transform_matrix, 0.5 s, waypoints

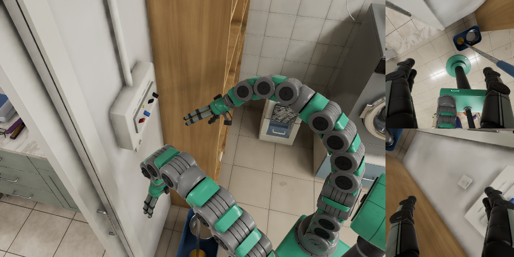R 639 -85 1302, 51 47 -72, 14 78 61, 126, tips 0 -75 146, 12 74 147, -12 74 147. L 559 214 1161, 0 0 -100, 0 -100 0, 126, tips 0 75 145, 12 -74 147, -12 -74 147. Camera 99 536 2242, 44 -47 -77, -73 -68 0
right matrix: -0.847 0.141 0.512 0.639 0.413 0.782 0.467 -0.085 -0.335 0.607 -0.721 1.302; gripper: 0.126; thumb: 0.000 -0.075 0.146; index: 0.012 0.074 0.147; middle: -0.012 0.074 0.147
left matrix: 1.000 0.000 -0.001 0.559 0.000 -1.000 0.000 0.214 -0.001 0.000 -1.000 1.161; gripper: 0.126; thumb: 0.000 0.075 0.145; index: 0.012 -0.074 0.147; middle: -0.012 -0.074 0.147

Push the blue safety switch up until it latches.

right matrix: -0.590 -0.008 0.807 0.683 0.736 0.406 0.542 0.005 -0.332 0.914 -0.233 1.397
left matrix: 1.000 0.000 0.000 0.559 0.000 -1.000 0.000 0.214 0.000 0.000 -1.000 1.161
